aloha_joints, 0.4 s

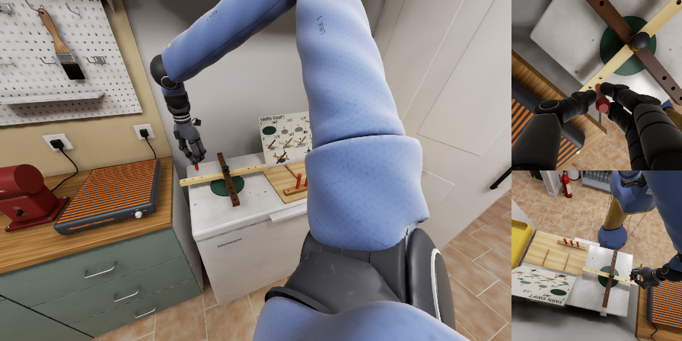R joints -34 146 26 109 -53 29 -42, 750 -375 193, 6 -6 -100, -98 -21 -5, 0, tips 0 -11 176, 15 14 178, -15 9 177. Torso joints 606. Base. Head -49 35. Camera 114 -71 589, 54 -61 -58, -75 -66 0
[-0.600, 2.554, 0.446, 1.895, -0.932, 0.498, -0.736, 0.00, 0.000, -0.011, 0.176, 0.015, 0.014, 0.178, -0.015, 0.009, 0.177, 0.606, 0.000, 0.000, 0.000, -0.848, 0.612]

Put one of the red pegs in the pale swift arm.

[-0.769, 2.551, 0.611, 1.753, -1.097, 0.558, -0.868, 0.00, 0.000, -0.004, 0.173, 0.015, 0.007, 0.175, -0.015, 0.006, 0.176, 0.606, 0.000, 0.000, 0.000, -0.847, 0.612]
